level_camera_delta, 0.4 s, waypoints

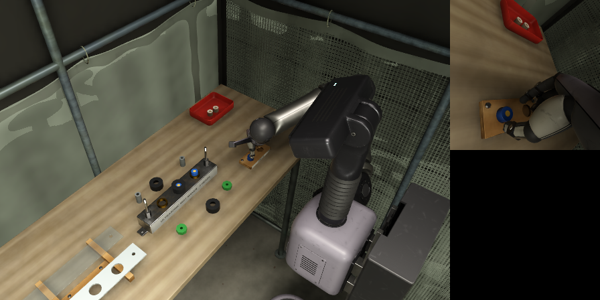R 79 926 925, 0 100 0, -6 0 100, 21, tips 13 16 105, 13 63 106, 6 36 62, -8 34 55. Base. Camera 977, -1 71 71, 100 1 0

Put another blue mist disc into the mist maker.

R499525500500500500499t500500500m500500500r500500500
